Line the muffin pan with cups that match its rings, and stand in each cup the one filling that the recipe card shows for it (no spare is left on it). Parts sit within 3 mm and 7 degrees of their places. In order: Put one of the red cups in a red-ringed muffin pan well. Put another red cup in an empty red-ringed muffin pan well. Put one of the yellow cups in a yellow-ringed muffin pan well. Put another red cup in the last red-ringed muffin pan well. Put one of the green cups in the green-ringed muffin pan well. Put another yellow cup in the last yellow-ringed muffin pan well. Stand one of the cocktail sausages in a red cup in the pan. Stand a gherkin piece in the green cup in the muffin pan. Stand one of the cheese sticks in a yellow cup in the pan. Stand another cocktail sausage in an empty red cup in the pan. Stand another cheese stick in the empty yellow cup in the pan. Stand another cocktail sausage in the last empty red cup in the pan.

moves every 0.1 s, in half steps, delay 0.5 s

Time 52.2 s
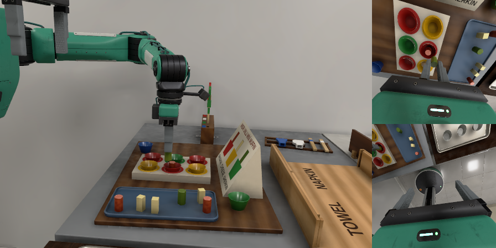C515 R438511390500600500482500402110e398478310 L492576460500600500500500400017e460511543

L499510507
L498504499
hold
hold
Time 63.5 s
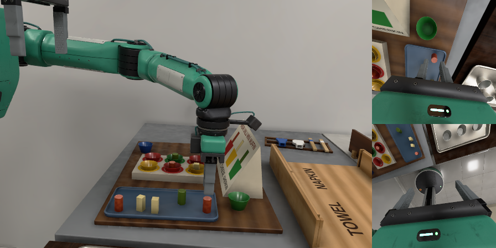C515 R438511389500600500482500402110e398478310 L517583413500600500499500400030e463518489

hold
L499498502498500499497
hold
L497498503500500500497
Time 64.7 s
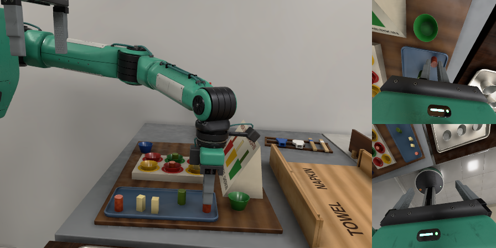C515 R438511389500600500482500402110e398478310 L517589414500600500499500400017e463522488

L494490608500500500500e506488600
L493496610e498494604
L492498607e493500597
L492498607e487500592
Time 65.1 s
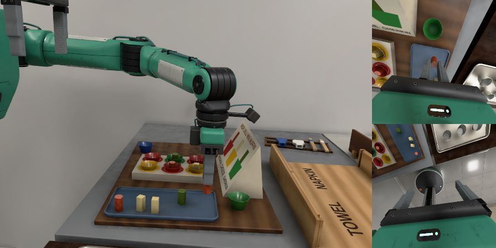C515 R438511389500600500482500402110e398478310 L517578419500600500499500400017e464516494

L492498607e484500589
L492498607e478500587
L492500604e475500581
L493500597
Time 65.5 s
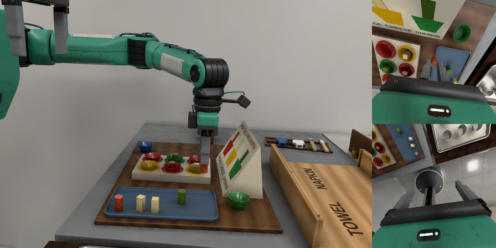C515 R438511389500600500482500402110e398479310 L515576441500600500499500400017e466512517

L494506574
L495510549
L496510523
L498508506
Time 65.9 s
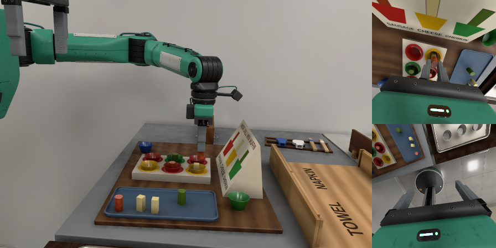C515 R438511389500600500482500402110e398478310 L514576465500600500499500400017e462512538

hold
L498500499501500498500
hold
hold
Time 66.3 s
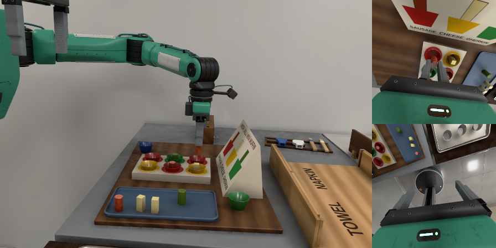C515 R438511390500600500482500402110e398478310 L513578479500600499499499400017e457513551

hold
hold
L498496499
hold
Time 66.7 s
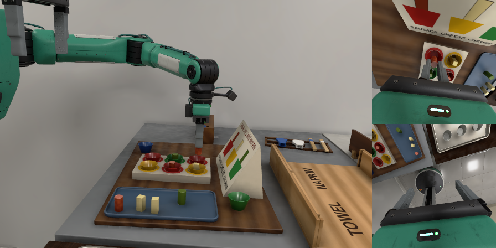C515 R438511390500600500482500402110e398478310 L513579479500600500499500400017e457513552

L498498499
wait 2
L497498500
L496508502
L494526500
L494536500
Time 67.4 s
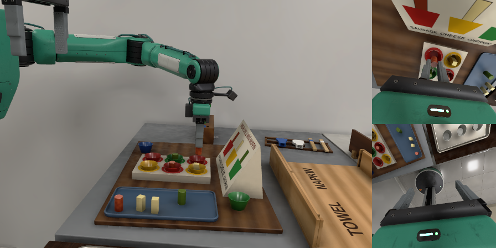C515 R438511390500600500482500402110e398478310 L513579479500600500499500400017e457513551

L497534500
L499524502
L497514500e502502494
L497506500500500500507
L497500500
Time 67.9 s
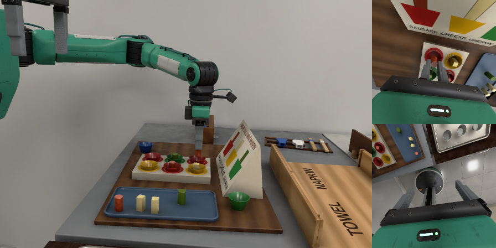C515 R438511390500600500482500402110e398478310 L513582479500600500499500400017e457515551

hold
hold
hold
hold
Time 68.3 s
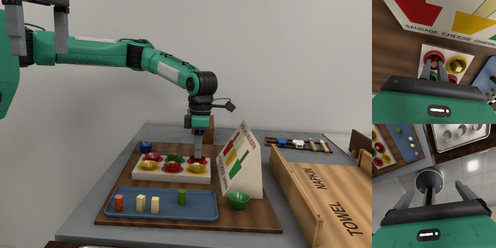C515 R438511390500600500482500402110e398478310 L513588479500600500499500400017e457517551

L499484502
L497470497
L490460478
L481462455
L472474431500502500500
L467486413e521496445
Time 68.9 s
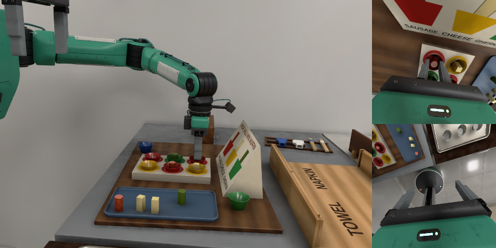C515 R438511390500600500482500402110e398478310 L513588479500600500499500400024e457517551

L463496408500502500500e522494437
L465498409
L465498409500502500500
L465498409
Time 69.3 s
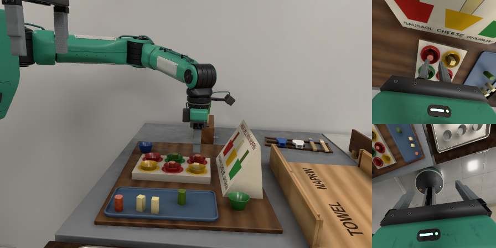C515 R438511390500600500482500402110e398478310 L511581474500600500499500400024e458514549

L464498411497502500500
L464498411497504500500e511502425
L465498409e509496418
L465498409500502500500
